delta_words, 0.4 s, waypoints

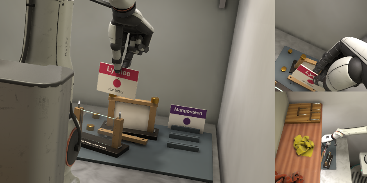R -18 298 1328, -2 100 7, 36 -6 93, 0, tips 22 55 177, 34 75 179, 9 75 178, -14 59 82, -31 59 74. Base. Camera 563, 3 27 96, 99 -12 0

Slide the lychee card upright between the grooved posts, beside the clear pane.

R left 41 down 21 near 19 cw 2 tipleft 1 open 1t501508498i499497499m500496499r500500500l501499501 B500500500
